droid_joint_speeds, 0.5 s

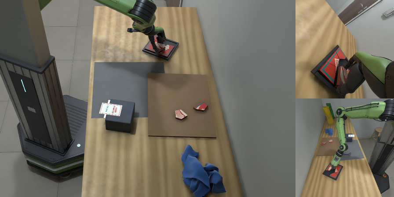R joints -51 84 111 -44 71, 330 -509 44, -7 -42 -90, 100 -7 -4, 36, tips 15 11 125, 15 80 126, 6 44 68, -10 41 61. Torso joints 764. Base. Camera -972 -904 1231, 61 20 -77, 38 -92 6

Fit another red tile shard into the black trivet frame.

[0.05, -0.12, -0.11, 0.21, -0.05, 0.78, 0.002, 0.002, -0.002, 0.000, 0.000, 0.000, 0.000, 0.000, 0.000, 0.000, 0.000, -0.002, -0.005, 0.000, 0.000, 0.000]
